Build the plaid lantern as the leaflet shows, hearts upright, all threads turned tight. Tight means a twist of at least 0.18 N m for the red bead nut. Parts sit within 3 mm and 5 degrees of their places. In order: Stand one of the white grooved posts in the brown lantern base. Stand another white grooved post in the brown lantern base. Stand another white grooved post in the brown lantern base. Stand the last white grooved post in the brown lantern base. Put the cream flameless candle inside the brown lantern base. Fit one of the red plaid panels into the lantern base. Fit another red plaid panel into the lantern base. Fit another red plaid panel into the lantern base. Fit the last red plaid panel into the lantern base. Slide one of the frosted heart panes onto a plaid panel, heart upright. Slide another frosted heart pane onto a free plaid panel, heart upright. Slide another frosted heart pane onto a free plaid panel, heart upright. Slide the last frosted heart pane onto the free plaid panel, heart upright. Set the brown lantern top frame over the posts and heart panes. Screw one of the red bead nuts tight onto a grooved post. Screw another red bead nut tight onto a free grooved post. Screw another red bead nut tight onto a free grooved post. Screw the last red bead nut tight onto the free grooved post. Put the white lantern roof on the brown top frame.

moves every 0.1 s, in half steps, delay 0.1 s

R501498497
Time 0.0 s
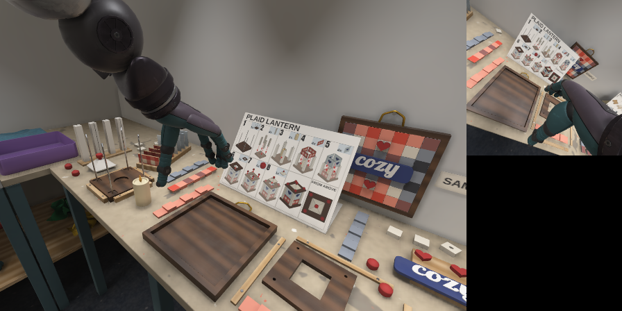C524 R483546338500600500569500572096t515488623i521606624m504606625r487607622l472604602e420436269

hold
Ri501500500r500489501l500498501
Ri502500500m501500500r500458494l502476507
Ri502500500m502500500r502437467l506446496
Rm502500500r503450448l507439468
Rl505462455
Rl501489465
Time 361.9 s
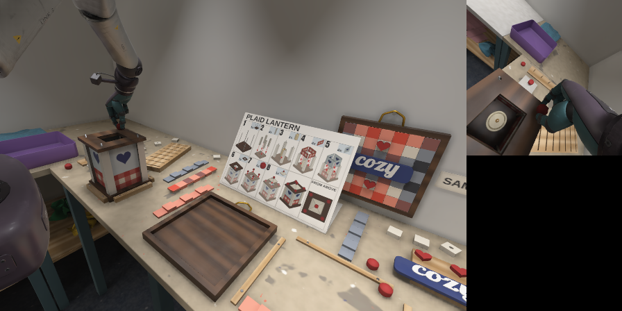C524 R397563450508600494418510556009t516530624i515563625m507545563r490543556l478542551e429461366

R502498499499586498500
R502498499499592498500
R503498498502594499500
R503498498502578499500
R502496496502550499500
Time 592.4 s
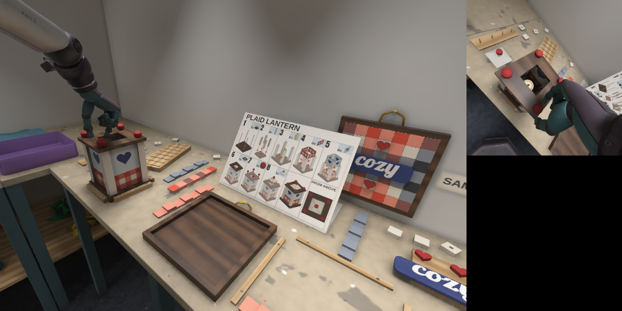C524 R402556408493596474529527592021t515521624i515572626m506543574r490540566l478539559e402465312

R493496497501350502500
R493496497501350502500
R494498494501348504500
R496496493501348504500
R497498492499348503500
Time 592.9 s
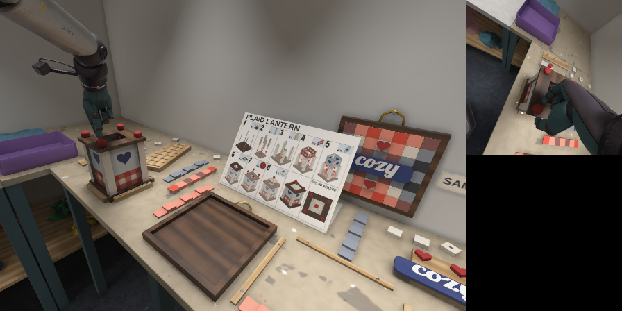C524 R402556407519596481434527570021t515521624i515572626m506543574r490540566l478539559e419469316

R499496491499350503500
R501498490499350503500
R502498489498350501500
R503498491498350501500
R503498491497348499500
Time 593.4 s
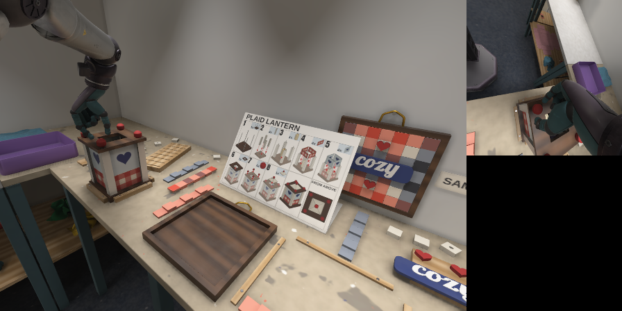C524 R402555407526596507406527478021t515521624i515572626m506543574r490540566l478539559e430481327

R503498491497348499500
R506500491497348499500
R507500493497350499500
R507504493497362499500
R504514495497384499500
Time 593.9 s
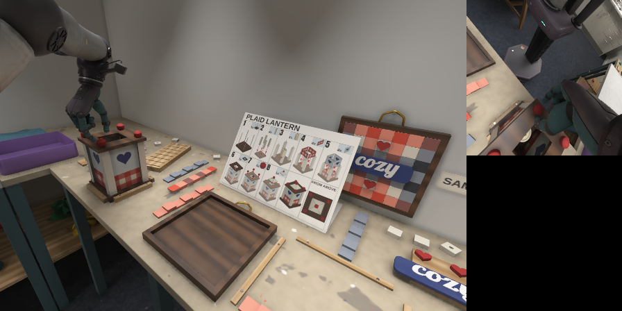C524 R402556407507596526473527407021t515521624i515572626m506543574r490540566l478539559e427489336

R502524496499418498500
R501528497499454498500
R501526497
R501518497
R501512497
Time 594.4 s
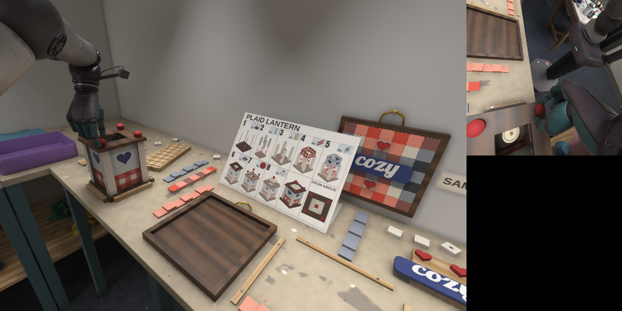C524 R402560407495597526517526405021t515521624i515572626m506543574r490540566l478539559e426491338

hold
hold
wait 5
Rt500504500i500495500
R501502497
Rt500504500i500494500
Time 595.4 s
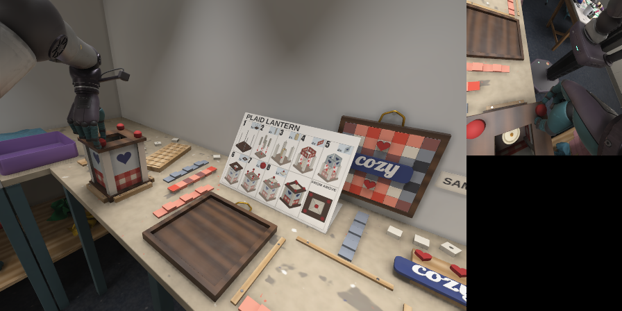C524 R402561407495597526517526405020t515522624i515571626m506543574r490540566l478539559e426491338

Rt500504500i500495500
hold
R499500498500504500500t500499500i500499500
R498500497500522500500t501515496i502484495m500500499r500500498l501501499
R496500498500550500500t503530489i505470487m500500497r500500497l501501498
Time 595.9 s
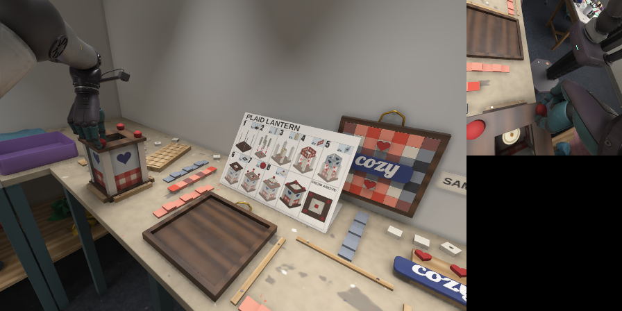C524 R402562407496597526516526405013t515526624i516565626m506543574r490540566l478539559e426491338

R496500498500588500500t504537484i506465482r500500497l501500497
R494498499500620500500t504534485i506467483m500500497r500500497l501500497
R494498499501640502500t505533486i506468484m500500497r500500497
R494498502503648501500t506530488i505471487m500500497r500500497l500500498
R495500503503652501500t505526491i504474490m500500497r500500497l500500498
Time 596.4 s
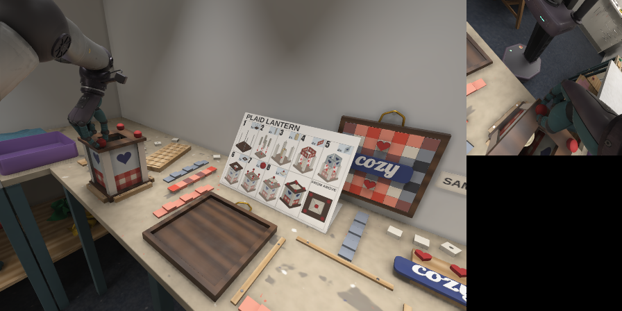C524 R402562407513597522452526416009t514529624i516563625m506543569r490540561l479539555e428491337

R496500505501652502500t505522493i504478492m500500497l500500498
R498500504501654502500t503518495i503482494m500500497r500501497l500501498
R501500504501652502500t502513497i502487496m500500497l500501498
R502500503501654502500t502510497i502490497m500500497
R505500504503652501500t502509498i501492498m500501498r500501499l500501499
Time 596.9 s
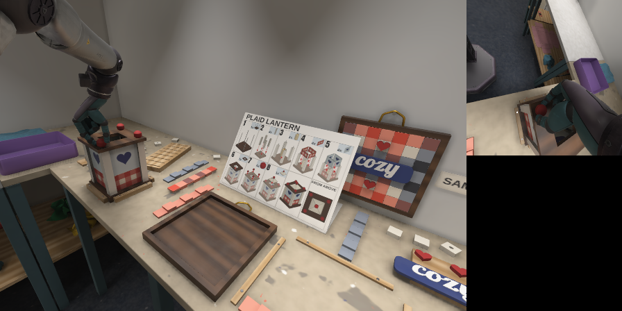C524 R401562408526596496404527511011t515527624i515563625m506544564r490541557l478540552e429480326

R507498503503654501500l500501499
R507498500503652501500t503514496i502488496r500501499
R509498499502652499500t503518495i503483495r499501499
R508500497502652499500r499501499
R508498497502652499500t504520494i503479493r500501499
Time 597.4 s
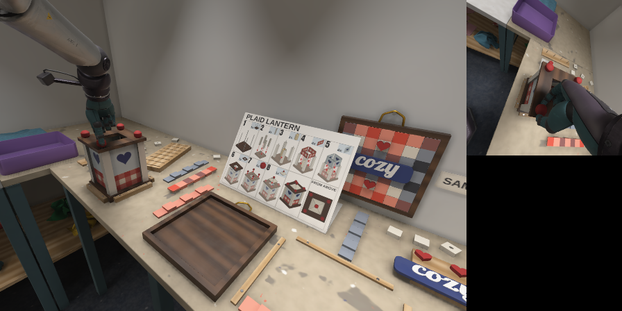C524 R402562408512596476454527585011t515528624i516564625m506544563r490542556l478541551e420470318

R508500495502652499500t504519494i503480493
R508500495502652499500t504517495i502482494
R506498491502652499500t504515496i501484495
R506498491501654497500t504514496i501485495
R505498490501654497500t503513496i501486495
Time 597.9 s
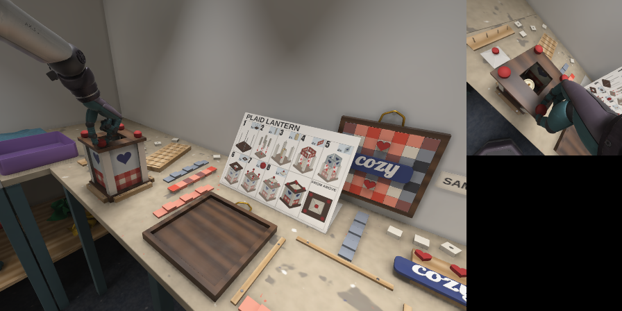C524 R402562408485596478552527581011t515528624i516564625m506544563r490543556l478541551e400466314

R502498489498654497500t502513497i501487496
R501498490498652497500
R500498488499652498500t502516495i502484495
R498498489499652498500
R497498488499652498500t503515496i502485496
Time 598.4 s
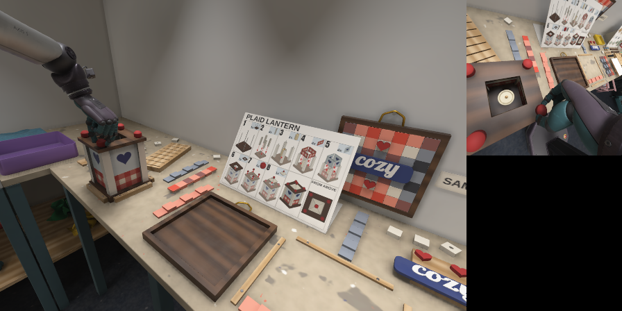C524 R403562407473596503596527494011t515528624i515563625m506544563r490543556l478541551e385473321

R495498489497652499500i502486495
R495498492498652501500t503514496
R493498493498648501500t503512497i502487496
R494498494498628501500t503513497i502486496
R494498494498602501500t503518495i503481494
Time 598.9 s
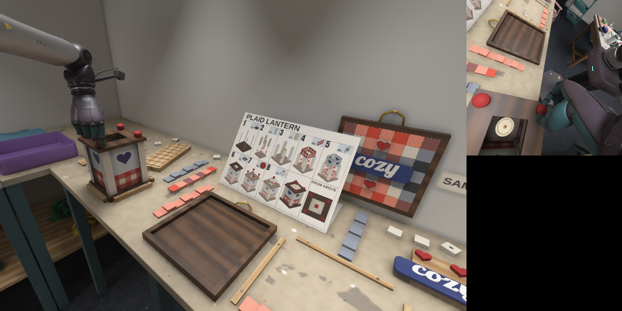C524 R402562407491596525534527410011t515529624i515564625m506544563r490543556l478541551e382484333

R497498495498564501500
Rt503516495i503482494
Rt503515496i503483495
Rt503514496i503485495
Rt502513496i502486495
